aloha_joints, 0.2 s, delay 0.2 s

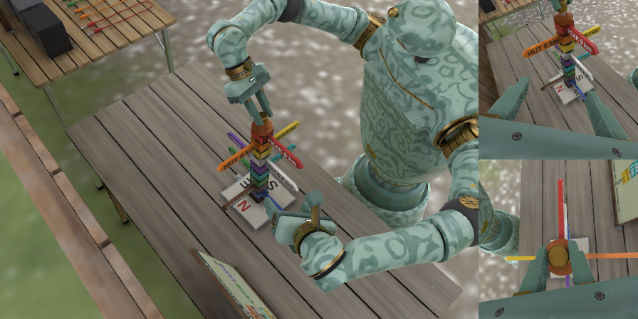R joints 132 12 -103 55 -68 112 -111, 559 -10 1110, -28 49 -83, 87 49 0, 27. L joints 134 41 -122 53 -44 111 -143, 610 250 1117, -6 -85 -53, -91 27 -32, 76. Torso joints 205. Base. Camera 843 612 1871, -19 -55 -81, -94 34 -1
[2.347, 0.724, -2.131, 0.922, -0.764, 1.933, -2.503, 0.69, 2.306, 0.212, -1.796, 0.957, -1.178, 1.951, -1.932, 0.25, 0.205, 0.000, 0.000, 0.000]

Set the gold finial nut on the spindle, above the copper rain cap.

[2.347, 0.724, -2.131, 0.922, -0.764, 1.932, -2.502, 0.69, 2.295, 0.225, -1.793, 0.983, -1.177, 1.926, -1.916, 0.00, 0.205, 0.000, 0.000, 0.000]
